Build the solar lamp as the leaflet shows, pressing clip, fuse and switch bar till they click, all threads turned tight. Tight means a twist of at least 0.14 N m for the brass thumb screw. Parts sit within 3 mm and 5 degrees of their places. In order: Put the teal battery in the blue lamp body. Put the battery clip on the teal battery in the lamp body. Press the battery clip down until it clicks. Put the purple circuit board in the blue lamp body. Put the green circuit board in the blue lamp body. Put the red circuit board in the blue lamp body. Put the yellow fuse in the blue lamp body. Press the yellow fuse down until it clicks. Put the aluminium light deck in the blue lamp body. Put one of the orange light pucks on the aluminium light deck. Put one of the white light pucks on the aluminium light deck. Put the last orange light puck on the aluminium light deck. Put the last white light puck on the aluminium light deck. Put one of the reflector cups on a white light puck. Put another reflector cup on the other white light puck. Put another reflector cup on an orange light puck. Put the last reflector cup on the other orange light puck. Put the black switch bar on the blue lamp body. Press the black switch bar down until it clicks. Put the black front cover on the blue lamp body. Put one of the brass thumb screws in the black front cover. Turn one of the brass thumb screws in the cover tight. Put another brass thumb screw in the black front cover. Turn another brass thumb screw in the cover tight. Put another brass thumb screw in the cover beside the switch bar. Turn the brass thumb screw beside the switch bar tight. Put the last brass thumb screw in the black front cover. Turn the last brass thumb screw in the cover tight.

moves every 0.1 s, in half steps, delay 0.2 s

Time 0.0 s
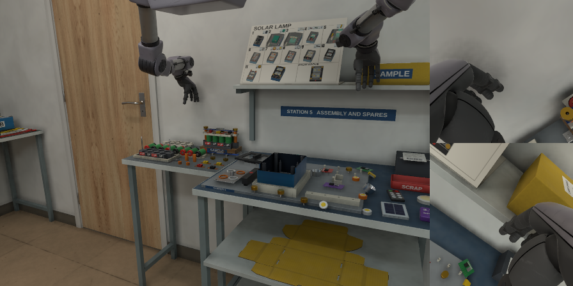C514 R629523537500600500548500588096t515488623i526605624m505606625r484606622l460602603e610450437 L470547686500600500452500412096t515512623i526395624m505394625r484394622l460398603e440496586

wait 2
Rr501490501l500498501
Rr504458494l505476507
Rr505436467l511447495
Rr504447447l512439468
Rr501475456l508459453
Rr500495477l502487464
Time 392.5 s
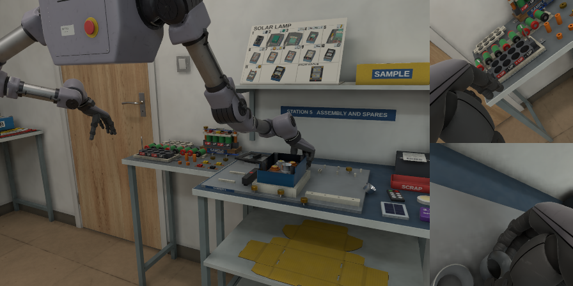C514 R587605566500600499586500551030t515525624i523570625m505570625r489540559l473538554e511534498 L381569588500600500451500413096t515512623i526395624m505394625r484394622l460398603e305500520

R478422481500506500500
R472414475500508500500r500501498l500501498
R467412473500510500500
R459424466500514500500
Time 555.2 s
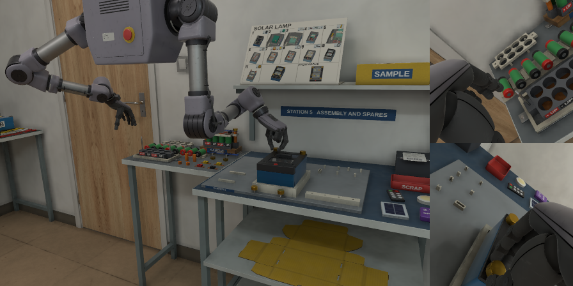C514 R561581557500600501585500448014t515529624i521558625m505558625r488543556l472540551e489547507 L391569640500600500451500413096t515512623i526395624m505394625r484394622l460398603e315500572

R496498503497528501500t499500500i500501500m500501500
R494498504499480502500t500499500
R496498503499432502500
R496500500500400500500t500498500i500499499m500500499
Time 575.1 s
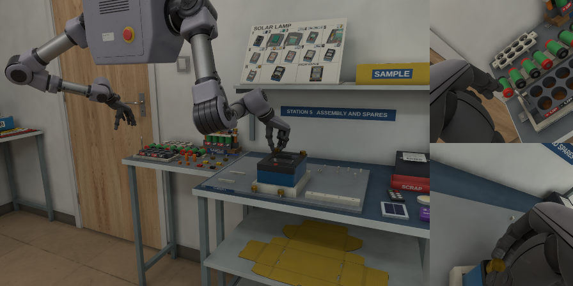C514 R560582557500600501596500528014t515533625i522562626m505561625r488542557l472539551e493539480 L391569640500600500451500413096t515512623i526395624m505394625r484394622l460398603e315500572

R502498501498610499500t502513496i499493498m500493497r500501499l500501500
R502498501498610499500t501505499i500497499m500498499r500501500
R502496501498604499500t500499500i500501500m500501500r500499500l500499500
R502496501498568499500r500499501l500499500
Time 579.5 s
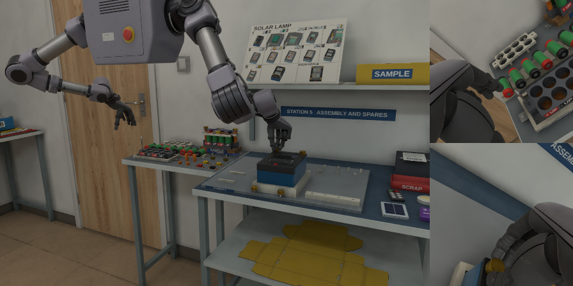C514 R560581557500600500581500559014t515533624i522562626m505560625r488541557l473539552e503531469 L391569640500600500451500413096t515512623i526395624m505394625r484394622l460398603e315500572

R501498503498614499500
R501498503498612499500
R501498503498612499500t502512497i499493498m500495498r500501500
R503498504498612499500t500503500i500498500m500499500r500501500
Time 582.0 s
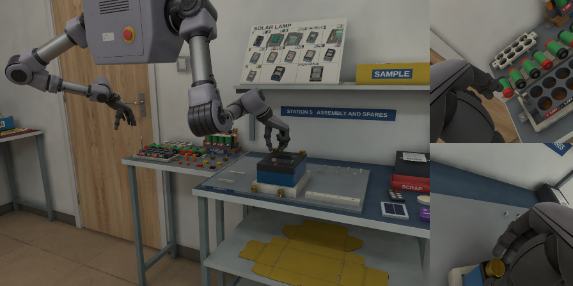C514 R560581557500600500593500536028t515525625i522568625m505568626r489540566l473538559e494538478 L391569640500600500451500413096t515512623i526395624m505394625r484394622l460398603e315500572

R500502500500458500500
R501502498500414500500
R503498495500392500500
R502498496500390500500
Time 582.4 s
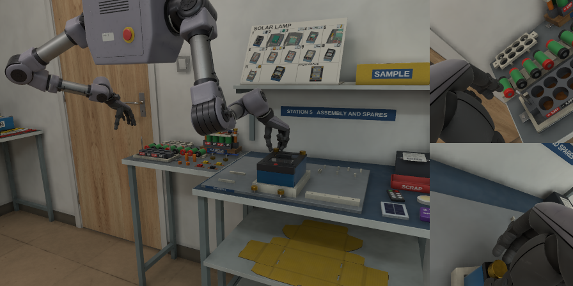C514 R560582557501600500579500561028t515525625i522568625m505568626r489540566l473538559e503532469 L391569640500600500451500413096t515512623i526395624m505394625r484394622l460398603e315499572

R497498501502388501500
R500500500501394503500
R501500498501402503500
R502500501501406503500
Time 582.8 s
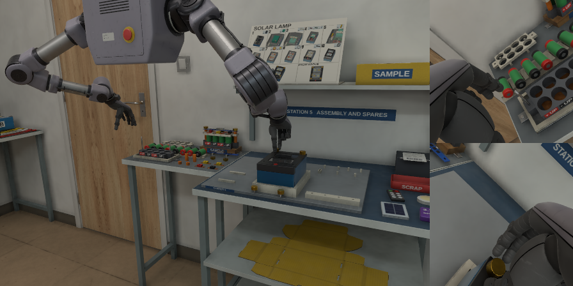C514 R560582556501600499516500599028t515525625i522568625m505568626r489540566l473538559e533508459 L392569640500600500451500413096t515512623i526395624m505394625r484394622l460398603e315499572

R503500499499408502500
R502498501500406500500
R499496502501398503500
R498496504501392503500
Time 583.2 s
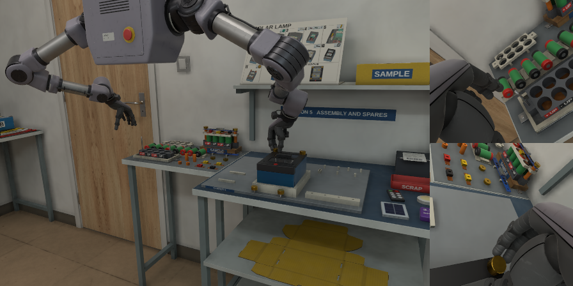C514 R560582556501600499453501588028t515525625i522568625m505568626r489540566l473538559e548500467 L392569640500600500451500413096t515512623i526395624m505394625r484394622l460398603e315500572

R498496504501388503500t500503500i500497500m500497500
R501498503499386502500t500506500i499495500m500494500
R501498503499398502500i499495500
R498498504497440501500t500505500i499494500m500494500
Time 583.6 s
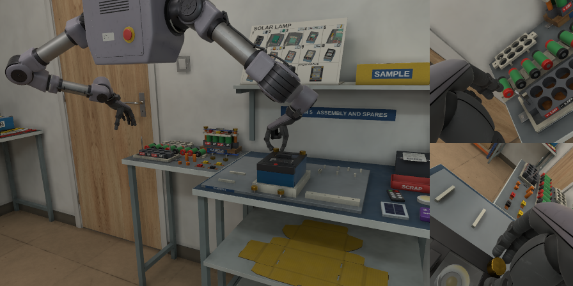C514 R560582556500600501405500530023t515528625i522565626m505566626r489540566l473538559e544520484 L391569640500600500451500413096t515512623i526395624m505394625r484394622l460398603e315500572

R500500500497490501500t500505500i500499500m500500499
R502502496498548499500t500502499i500497499m500499499
R502502496498590499500t501509497i500495498m500496498r500500499l500500499
R499500497500608500500t501514495i499490497m500492497r500500497l500500497
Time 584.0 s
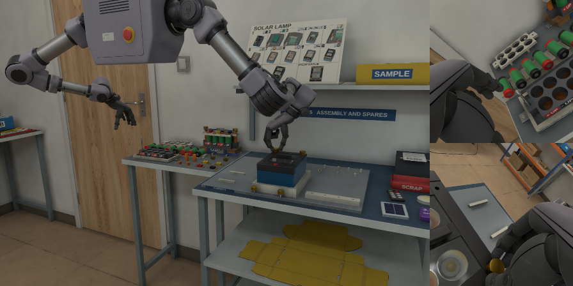C514 R560582557500600500402500518017t515532625i522564626m505562625r489540566l473538559e542523489 L391569640500600500451500413096t515512623i526395624m505394625r484394622l460398603e315500572

R498500499500612500500t502516495i499490497m500491497
R501500498500608500500t502515495r500500497
R501500498503604499500r500500497l500500498
R500500500503598499500l500500498
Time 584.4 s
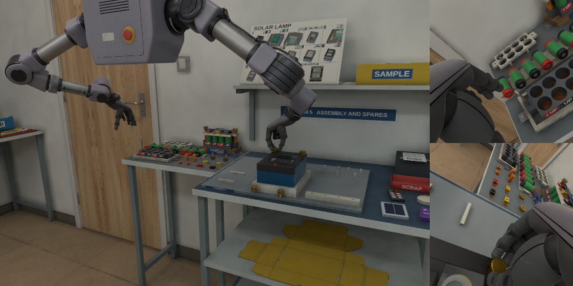C514 R560582556500600498441501580014t515533624i522563625m505562625r489540563l473538556e548504470 L391569640500600500451500413096t515512623i526395624m505394625r484394622l460398603e315499572

R497498501503590499500i499490497r500500497l500500498
R497498501503592499500r500501497l500501498
R497498501503598499500
R499498502503606499500r500501497l500501498
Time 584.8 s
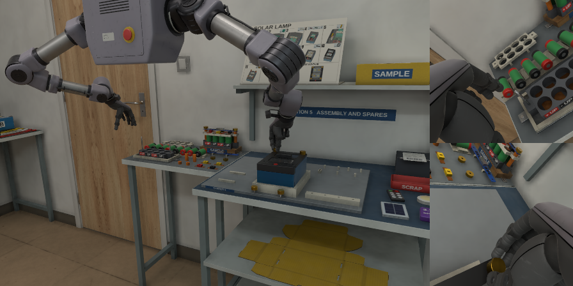C514 R560582556500600499503501600014t515533624i522563625m505561625r489541559l473538554e539503460 L392569640500600500451500413096t515512623i526395624m505394625r484394622l460398603e315500572

R499498502501610498500
R501498503499612497500
R501498503499612497500m500491496r500501499l500501499
R501498503498610499500
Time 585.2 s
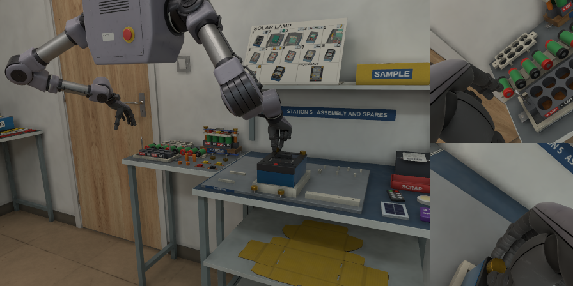C514 R560582557500600500571500570014t515533624i522563625m505561625r488542556l473539552e509527465 L391569640500600500451500413096t515512623i526395624m505394625r484394622l460398603e315500572

R501498503498612499500
R501498503498612499500
R501498503498610499500
R501498503500612500500t501509498i500495499m500496499
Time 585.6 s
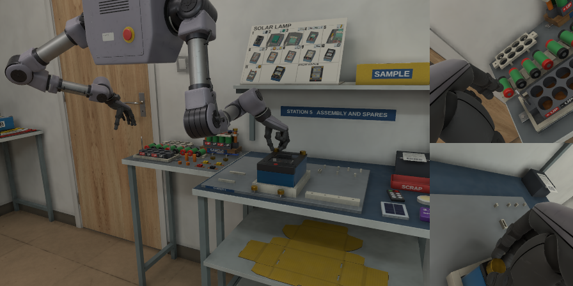C514 R560582557500600500600500500014t515532624i522562625m505561625r488543556l472540552e488543490 L391569640500600500451500413096t515512623i526395624m505394625r484394622l460398603e315500572

R501498503497612501500t500501500i500499500m500499500
R499498502497592501500t500499500i500501500m500501500
R499498502497550501500
R498500499499496502500t501499499i500501499m500500499
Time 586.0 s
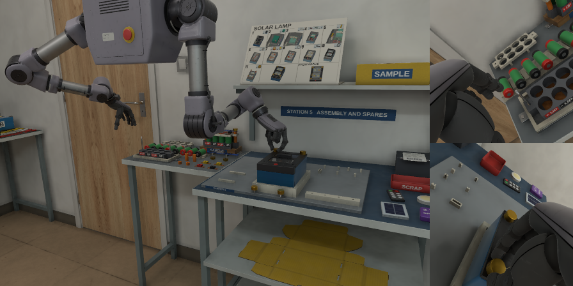C514 R560582557501600500574500433017t514531624i522563626m505562626r488543556l472540552e490547512 L392569640500600500451500413096t515512623i526395624m505394625r484394622l460398603e315500572

R498502499499442502500t501499500i500501500m500500499
R498502499500406500500t500496500i500505500m500504500
R499500497500390500500t500496500m500505500
R499498497500388500500t500497500i500503500m500504500
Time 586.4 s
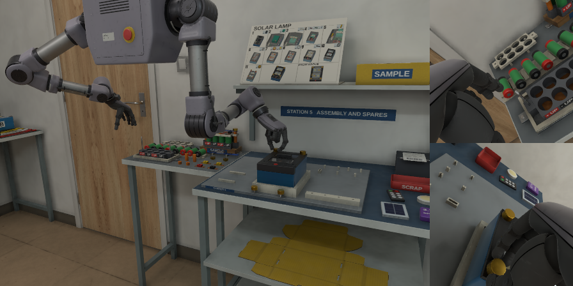C514 R560582557500600500590500457020t515529624i522565625m505564625r488543556l472540552e487546505 L391569640500600500451500413096t515512623i526395624m505394625r484394622l460398603e315500572

R501498498501388498500r500498504l500499503
R498500499503388499500r500497506l500499504
R498500499502390501500r500498508l500499505
R500498500502388501500l500499505
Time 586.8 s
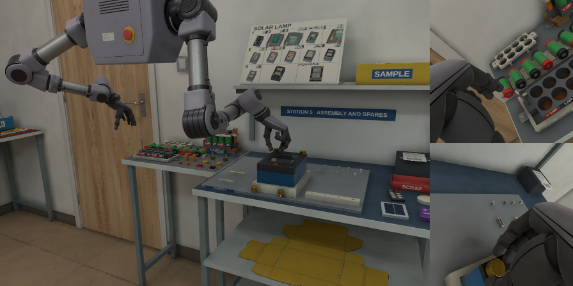C514 R560582557501600499595500533027t515526624i522568626m505568625r489541559l473539554e493539480 L391569640500600500451500413096t515512623i526395624m505394625r484394622l460398603e315499572

R501498498502388501500r500500504
R501500498501388503500t500499500
R500500500501392503500l500500501
R502500501501396503500r500500501
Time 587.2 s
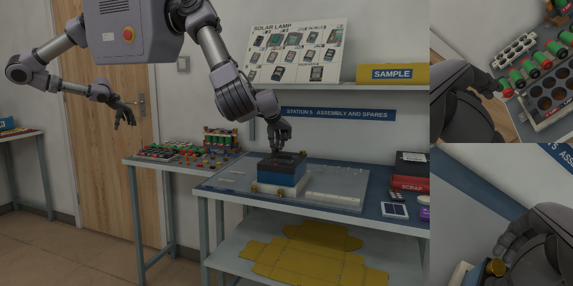C514 R560582556501600499544500590027t515526624i522568625m505568625r489540565l473538559e522517460 L392569640500600500451500413096t515512623i526395624m505394625r484394622l460398603e315499572

R503500499502404501500
R503500499500408500500
R503498499499408502500
R502498501499400502500
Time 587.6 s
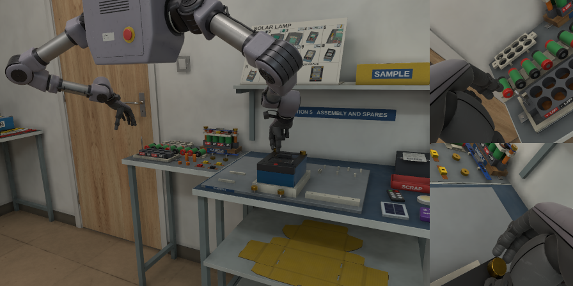C514 R560582556501600500477500597028t515525624i522568625m505568625r489540566l473538559e545499463 L392569640500600500451500413096t515512623i526395624m505394625r484394622l460398603e315500572

R501496503501396503500
R498496504500392504500t500499500i500499500
R498498504498390504500t500503500i500496500m500497500
R500498504499390502500t500504500i499494500m500495500
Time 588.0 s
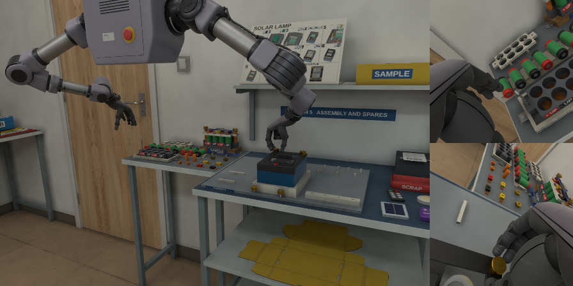C514 R560582556501600501418500558028t515525624i522568625m505568625r489540566l473538559e546512476 L391569640500600500451500413096t515512623i526395624m505394625r484394622l460398603e315500572

R499498502497416501500
R499498502497456501500t500504500i499494500m500495500
R501498498t500503500i500499499m500495500
Rt500503500m500495500
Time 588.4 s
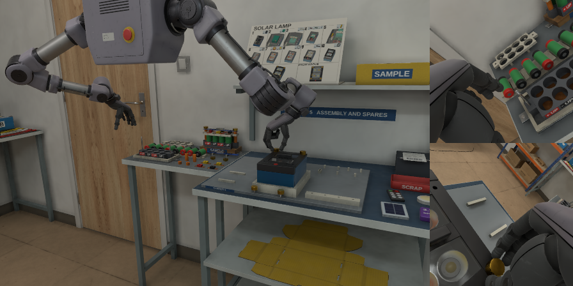C514 R560582557500600501400500505019t515529624i522563626m505563625r489540566l473538559e541526493 L391569640500600500451500413096t515512623i526395624m505394625r484394622l460398603e315500572

Rt500499500i500497499m500499500
Rt501505499i499493499m500497498r500500499
Rt501510497i499491498m500495497r500500497l500500497
R501500498500528500500t501512497
R501500498500570500500t501513496m500494497r500500497
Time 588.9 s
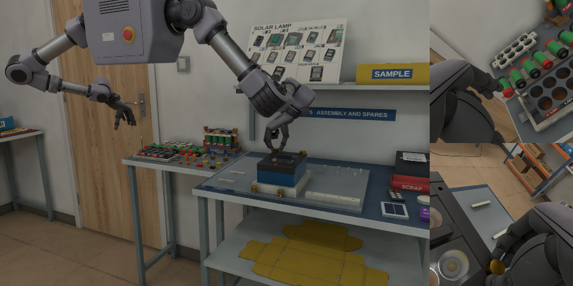C514 R560582557500600500400500504015t515530624i522561626m505560625r489540565l473538559e541526494 L391569640500600500451500413096t515512623i526395624m505394625r484394622l460398603e315500572

R501500498500598500500i499492498m500495498r500500497l500500498
R501500498500610500500t503515495i499491497m500494497l500500498
R501500498501610498500i499490497m500493497r500500497l500500498
R501500498501606498500r500500497l500501498
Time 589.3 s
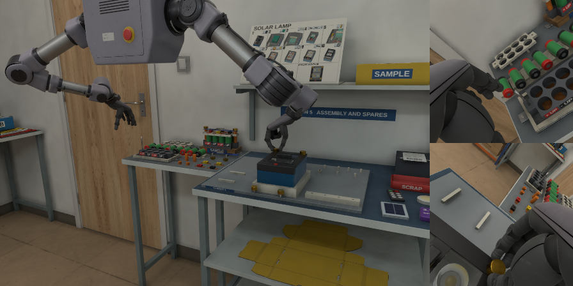C514 R560582557500600499420501560014t514532624i522561626m505560625r489540561l473538555e546512476 L391569640500600500451500413096t515512623i526395624m505394625r484394622l460398603e315499572

R499500497503600499500l500501498
R499500497503592499500r500501497l500501498
R498500499502592501500
R497500501502594501500
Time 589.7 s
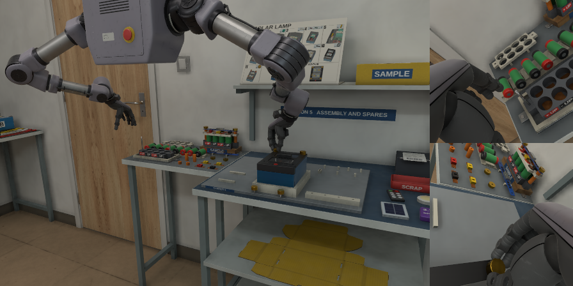C514 R560582557500600499478501598014t515532624i522562626m505560625r489540558l473539553e546499463 L392569640500600500451500413096t515512623i526395624m505394625r484394622l460398603e315499572

R497500501503602499500t502514496r500502499l500501499
R497500501501608498500
R497500501499612497500
R498500499499614497500
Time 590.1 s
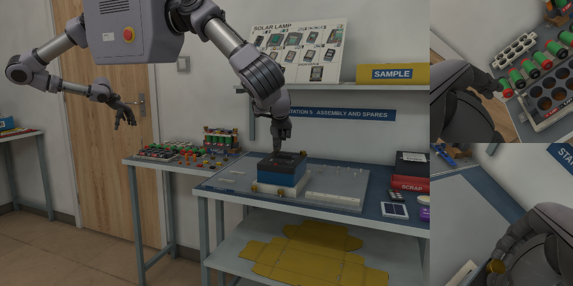C514 R560582557499600500545500590014t515532624i522561626m505560625r488542556l472540552e523517460 L392569640500600500451500413096t515512623i526395624m505394625r484394622l460398603e315500572

R498500499498612499500
R500500500500612500500
R499500502498612499500
R497500501498612499500
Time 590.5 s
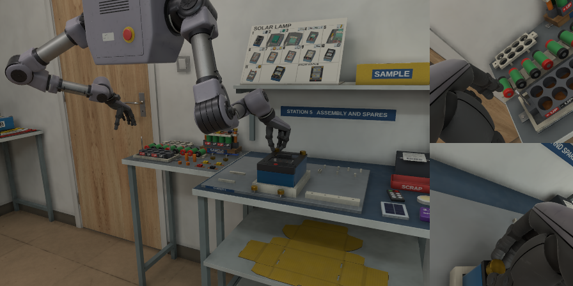C514 R560582557500600501595500531014t515532624i522561626m505560625r488543556l472540551e494538479 L391569640500600500451500413096t515512623i526395624m505394625r484394622l460398603e315500572

R499500502497610501500t502513496i499491497m500494498
R499500502497612501500t501505499i500496499m500497499
R499500502497610501500t500499500i500501500m500501500
R497498501498578499500
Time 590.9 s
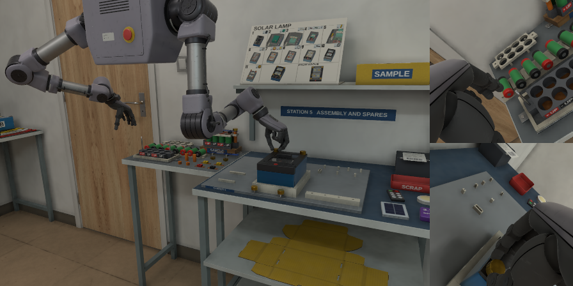C514 R560582557500600500590500456014t515531624i522561626m505560625r488543556l472540551e488546504 L391569640500600500451500413096t515512623i526395624m505394625r484394622l460398603e315500572

R497500501i500501500
R496502498499474502500t501499500i500501500m500500499
R498502499499424502500t500498500i500502500m500501499
R498500499500398500500t500495500i501506499m500505499r500499502l500499502
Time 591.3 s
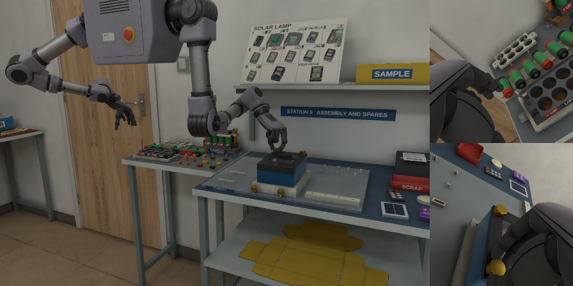C514 R560582557500600500575500434018t515530624i522564626m505563625r488543556l472540551e490547511 L392569640500600500451500413096t515512623i526395624m505394625r484394622l460398603e315500572

R498500499501390498500t500496500m500506500r500499505l500499504
R500498500501388498500i500503500m500504501r500497506l500499504
R499498497500388500500r500498506l500499505
R501498498502388501500i500499500r500499505l500499504
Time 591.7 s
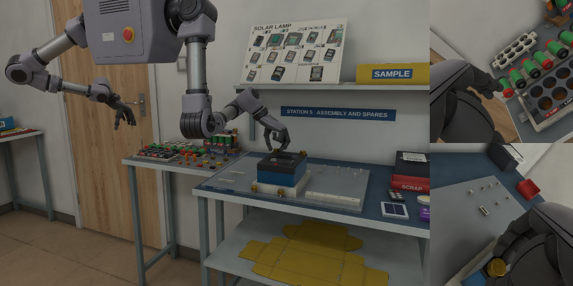C514 R560582557500600499600500502028t515526624i522569625m505568625r488541560l473539555e488543491 L391569640500600500451500413096t515512623i526395624m505394625r484394622l460398603e315499572

R501500498502388501500
R499500497502388501500r500500502l500499502
R498498499502388501500
R500498500502390501500r500500501
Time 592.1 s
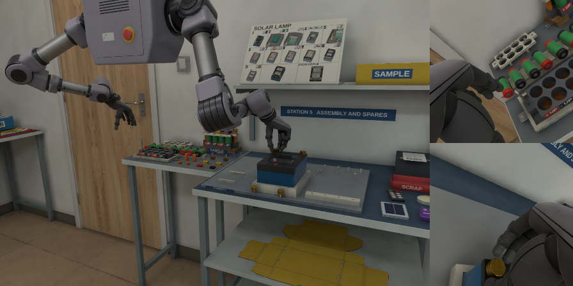C514 R560582557501600499570500572027t515525624i522568625m505568625r489540565l473538559e508528465 L392569640500600500451500413096t515512623i526395624m505394625r484394622l460398603e315499572

R503500499501394503500
R503500499501398503500
R503500499501408503500
R503500499499412502500
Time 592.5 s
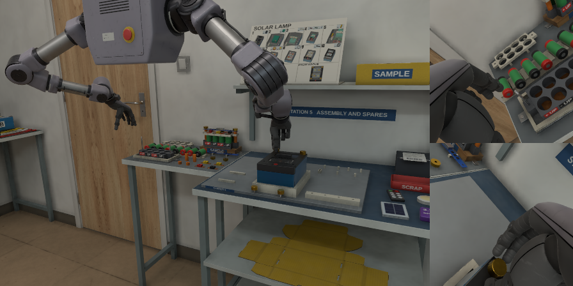C514 R560582556501600500501500600027t515525624i522568625m505568625r489540566l473537559e539503460 L392569640500600500451500413096t515512623i526395624m505394625r484394622l460398603e315499572

R502498501499408502500
R501496503501400503500
R501496503501396503500
R499498502499390502500
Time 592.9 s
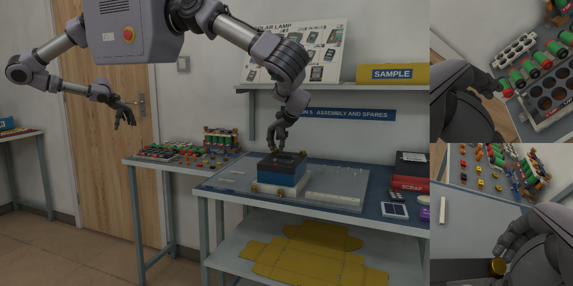C514 R560582556501600500440501580027t515525624i522568625m505568625r489540566l473537559e548503469 L392569640500600500451500413096t515512623i526395624m505394625r484394622l460398603e315500572

R499500502499388502500
R499498502499394502500
R501498503497432501500
R500498500496470500500
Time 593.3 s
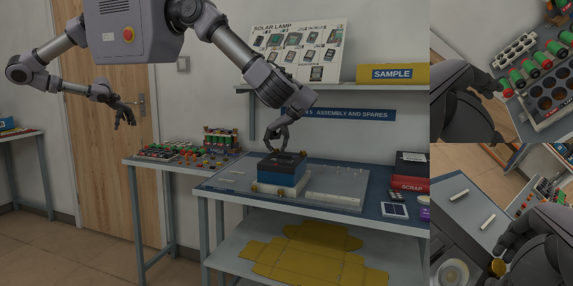C514 R560582557500600502401500517027t515525624i522568625m505568625r489540566l473537559e542523488 L391569640500600500451500413096t515512623i526395624m505394625r484394622l460398603e315500572

hold
hold
R502500501
hold
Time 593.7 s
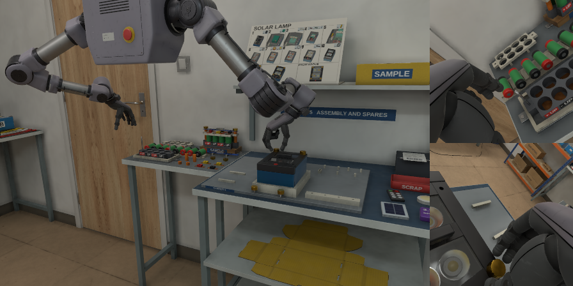C514 R560582557500600500400500504027t515525624i522568625m505568625r489540566l473537559e540526493 L392569640500600500451500413096t515512623i526395624m505394625r484394622l460398603e315500572

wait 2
Rt500503500i500497500m500496500
Rt500504500i500496500m500495500
Ri500496500m500495500
Rt500504500i500495500m500495500
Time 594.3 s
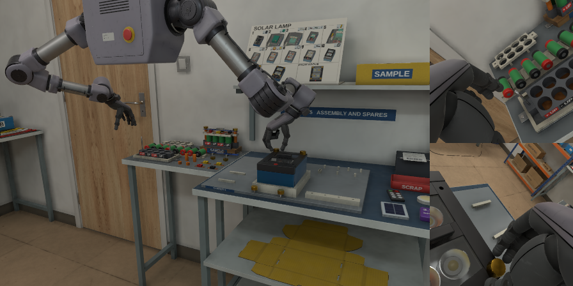C514 R560582557500600500400500504025t515527624i522567625m505566625r489540566l473537559e540527494 L391569640500600500451500413096t515512623i526395624m505394625r484394622l460398603e315500572

Rt500503500i500495500m500495500
Rt500503500i500498500m500499500
Rt501503499i500497499m500497498
R503500499t502515495i499492497m500492496r500500498l500501498
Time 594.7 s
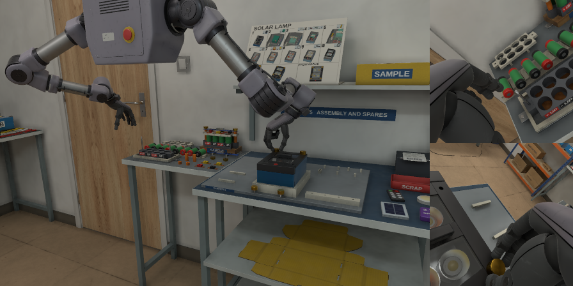C514 R560582557500600500400500504016t515531624i522562625m505562625r489540566l473537559e540527494 L391569640500600500451500413096t515512623i526395624m505394625r484394622l460398603e315500572

Rt503526490i499486495m500486494r500500497l500500497
Rt503528488i499485494m500485493
Ri499485494m500485493r500500497l500500498
Rr500500497l500500498
R502498501500506500500l500500498
R502498501500518500500r500500497l500500498
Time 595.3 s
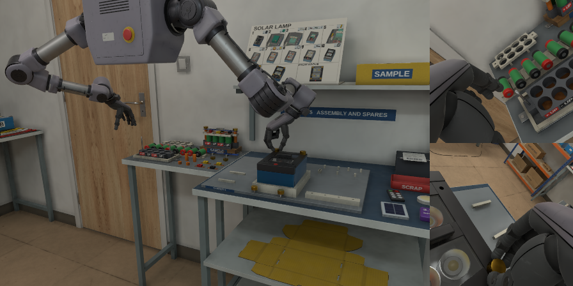C514 R560582557500600500400500504013t515533623i522561625m505561625r489540562l473538556e541527494 L391569640500600500451500413096t515512623i526395624m505394625r484394622l460398603e315500572

R500498500500528500500
R500498500500532500500i499485495r500501497l500501498
R500498500500532500500
R500498500500532500500
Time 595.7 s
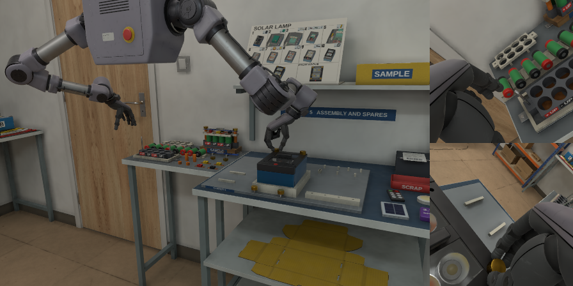C514 R560582557500600500402500521013t515533623i522561625m505561625r489540559l473538554e542523489 L391569640500600500451500413096t515512623i526395624m505394625r484394622l460398603e315500572

R500498500500536500500r500501498l500501498
R500498500501546498500
R500498500501556498500
R500498500502560501500
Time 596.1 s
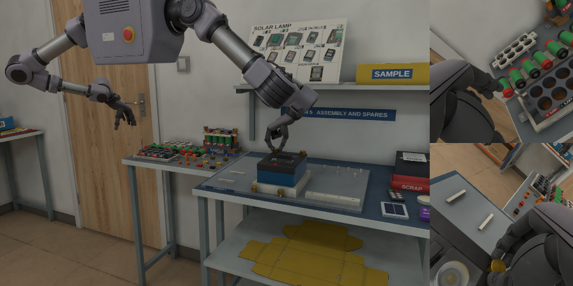C514 R560582557500600500411500546013t514533623i522561625m505561625r488542556l473539551e545516480 L391569640500600500451500413096t515512623i526395624m505394625r484394622l460398603e315499572

R500498500502560501500
R500498500500558500500
R500498500500560500500
R501500498501560498500
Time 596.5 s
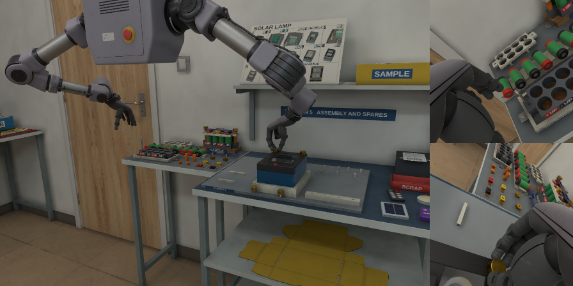C514 R560582557500600500438500578013t514533623i522561625m505561625r488542556l472539551e548504470 L391569640500600500451500413096t515512623i526395624m505394625r484394622l460398603e315499572

R501500498501560498500
R500498500500560500500
R500498500500560500500
R500498500501560498500
